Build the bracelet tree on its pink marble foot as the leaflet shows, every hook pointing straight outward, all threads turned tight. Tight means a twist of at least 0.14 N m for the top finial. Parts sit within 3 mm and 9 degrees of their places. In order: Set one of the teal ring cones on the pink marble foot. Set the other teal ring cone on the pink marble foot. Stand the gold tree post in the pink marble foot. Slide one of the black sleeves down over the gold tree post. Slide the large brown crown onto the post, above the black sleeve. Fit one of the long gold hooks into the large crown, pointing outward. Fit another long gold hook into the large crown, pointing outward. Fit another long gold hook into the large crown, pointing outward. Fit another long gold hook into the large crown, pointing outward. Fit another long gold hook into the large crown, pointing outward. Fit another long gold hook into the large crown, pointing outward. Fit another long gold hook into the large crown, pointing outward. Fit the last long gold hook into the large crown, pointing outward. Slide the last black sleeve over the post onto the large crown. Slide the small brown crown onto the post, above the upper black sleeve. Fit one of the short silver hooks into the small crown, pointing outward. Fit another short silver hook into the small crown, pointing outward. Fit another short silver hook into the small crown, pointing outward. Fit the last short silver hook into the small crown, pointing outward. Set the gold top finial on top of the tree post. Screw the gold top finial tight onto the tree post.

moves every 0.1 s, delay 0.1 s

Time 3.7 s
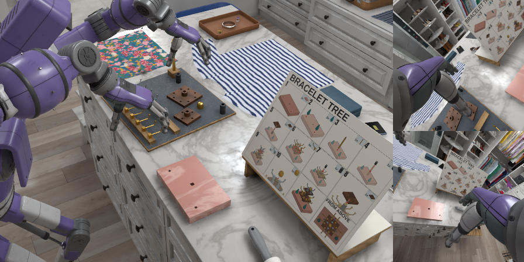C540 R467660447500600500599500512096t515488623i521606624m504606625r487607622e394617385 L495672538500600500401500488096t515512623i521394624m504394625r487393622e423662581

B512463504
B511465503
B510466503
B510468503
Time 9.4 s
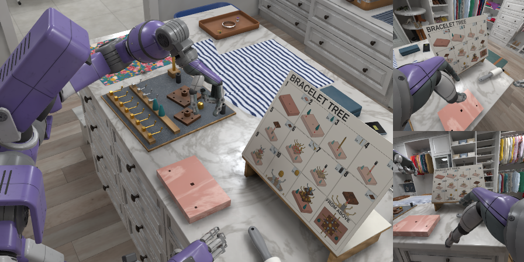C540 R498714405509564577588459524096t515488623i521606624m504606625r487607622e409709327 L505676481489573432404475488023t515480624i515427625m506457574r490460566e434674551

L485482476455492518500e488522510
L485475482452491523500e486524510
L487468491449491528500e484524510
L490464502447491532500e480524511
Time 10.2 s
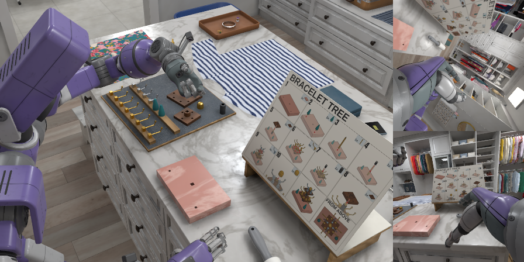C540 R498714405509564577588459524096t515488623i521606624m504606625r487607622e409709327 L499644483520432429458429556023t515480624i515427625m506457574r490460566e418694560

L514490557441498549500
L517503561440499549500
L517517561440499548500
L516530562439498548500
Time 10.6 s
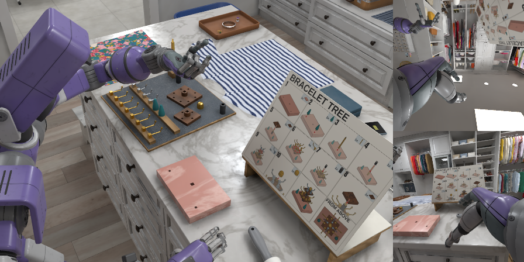C540 R498714405509564577588459524096t515488623i521606624m504606625r487607622e409709327 L508645512577436496493486599023t515480624i515427625m506457574r490460566e406699564

L512542562439496546500
L506550561440492543500
L499554561443486539500
L491550558452482533500
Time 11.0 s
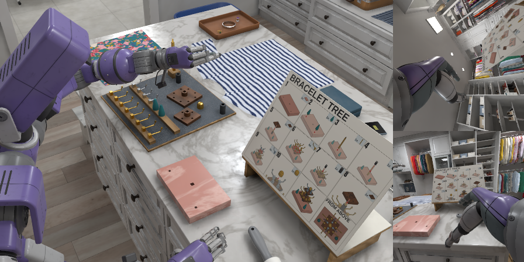C540 R498714405509564577588459524096t515488623i521606624m504606625r487607622e409709327 L512668540594512533467557575023t515480624i515427625m506457574r490460566e393700566

L483547557458479530500e479500502
L476542553464477526500e482501501
L471539549469477523500e482500501
L466533543473477521500e486500500
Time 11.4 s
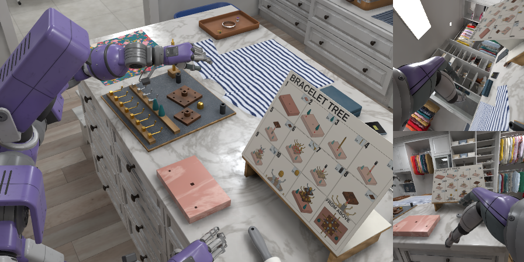C540 R498714405509564577588459524096t515488623i521606624m504606625r487607622e409710327 L502689563566566536425563521023t515480624i515427625m506457574r490460566e384699567

L463529536476478520500
L462526529479480519500
L462522522481482517500e488495501
L463517516484483515500e489494501
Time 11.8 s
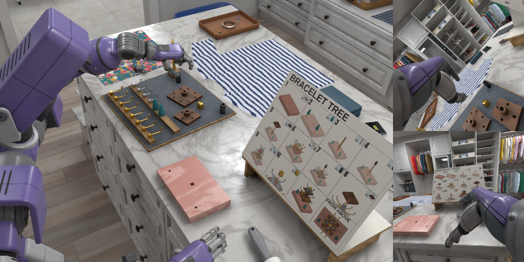C540 R498714405509564577588459524096t515488623i521606624m504606625r487607622e409709327 L484702576534591524411539478023t515480624i515427625m506457574r490460566e378699567

L464514512485484515500e491494501
L467511509487486513500e492493501
L471509506489489512500e493494501
L474506504491491510500e494494501
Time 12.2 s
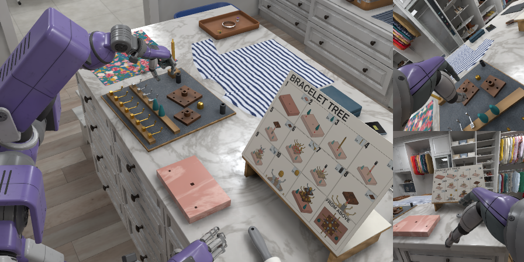C540 R498714405509564577588459524096t515488623i521606624m504606625r487607622e409709327 L469708579511599508412514454023t515480624i515427625m506457574r490460566e375697567

L479504502493492508500e495495501
L484503501495494507500e497495501
L489501500497496505500e498496501
L493501500498498503500
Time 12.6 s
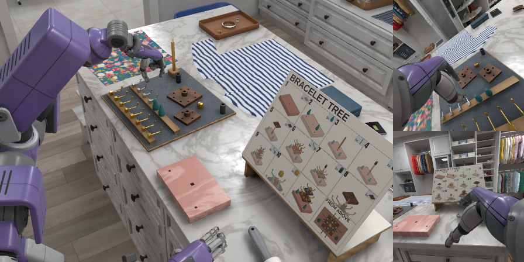C540 R498714405509564577588459524096t515488623i521606624m504606625r487607622e409709327 L461709579501600501416501445023t515480624i515427625m506457574r490460566e373696568

hold
hold
hold
L500507500
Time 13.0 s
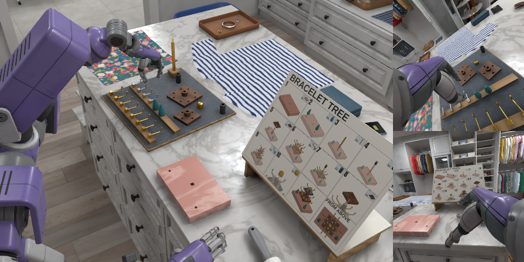C540 R498714405509564577588459524096t515488623i521606624m504606625r487607622e409709327 L460710579500600500417500445023t515480624i515427625m506457574r490460566e373696568

L499516500500499500500
L499526500
L499534500
L499539498
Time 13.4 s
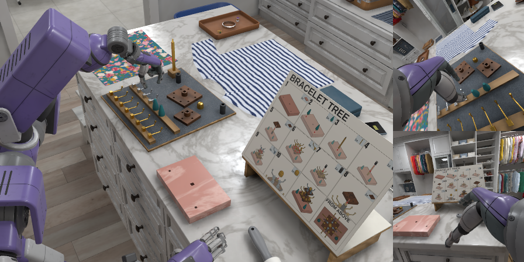C540 R498714405509564576588459524096t515488623i521606624m504606625r487607622e409709327 L460720579500600500417500444023t515480624i515427625m506457574r490460566e371702566

L500538497
L502533495
L504525495
L503518496
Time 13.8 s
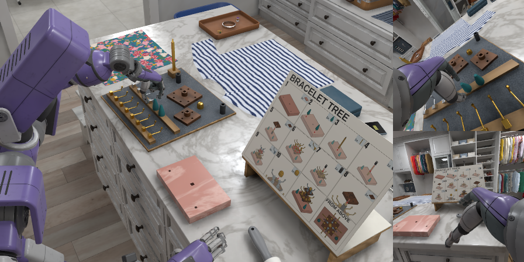C540 R498714405509564576588459524096t515488623i521606624m504606625r487607622e409709327 L461734577500600500417500444023t515480624i515427625m506457574r490460566e368709563

L502512497
L501506498
hold
hold
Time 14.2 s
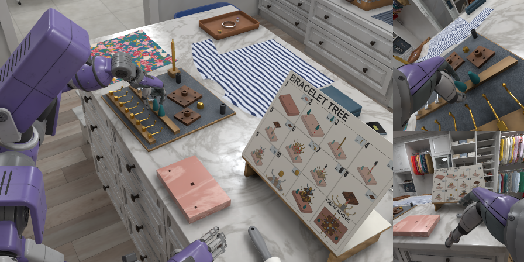C540 R498714405509564576588459524096t515488623i521606624m504606625r487607622e409709327 L461738576500600500417500444023t515480624i515427625m506457574r490460566e368710562

hold
Lt500495500i500505500
hold
Lt500495500i500505500
Lt500496500i500505500
Lt500496500i500505500
